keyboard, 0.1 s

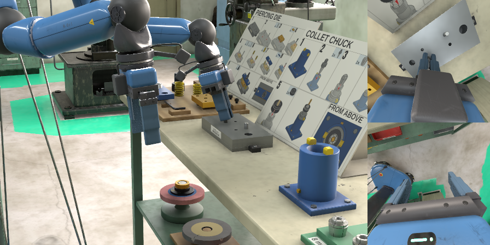R -72 350 1098, 11 99 -6, 30 -9 -95, 94. L 111 448 1551, 29 95 -13, -41 0 -91, 8. Base. Camera 489, 0 29 96, 100 0 0

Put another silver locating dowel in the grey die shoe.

L> x8
